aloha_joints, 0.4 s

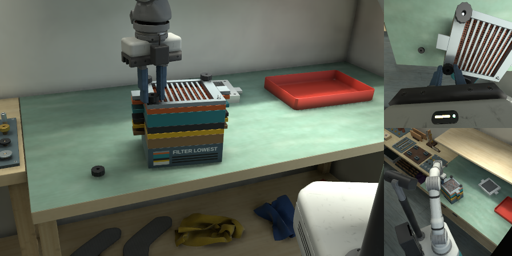R joints -68 26 93 0 60 -144, 270 509 973, 0 0 -100, 53 -85 0, 26. Torso joints 435. Camera -539 426 1302, 90 0 -45, 1 -100 3
[-1.178, 0.460, 1.630, 0.001, 1.055, -2.518, 0.24, 0.435]

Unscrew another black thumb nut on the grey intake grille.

[-1.177, 0.462, 1.623, 0.006, 1.065, -2.916, 0.38, 0.435]
